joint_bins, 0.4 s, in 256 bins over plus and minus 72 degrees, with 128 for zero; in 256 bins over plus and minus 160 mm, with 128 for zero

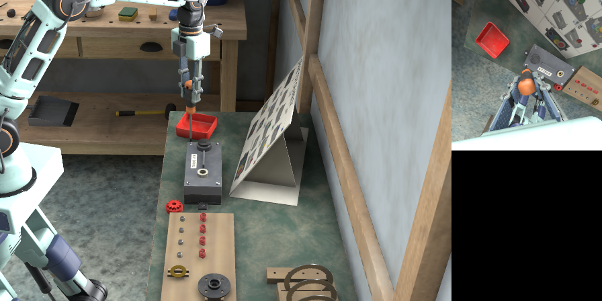R joints -34 28 19 81 -9 73 -4, 400 389 240, 0 -1 -100, 84 -54 0, 32. Torso joints 367. Base. Camera 799 -1054 1051, -16 81 -56, 98 22 3

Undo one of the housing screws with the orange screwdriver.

140 131 146 127 118 130 43 0 128 128 128 128
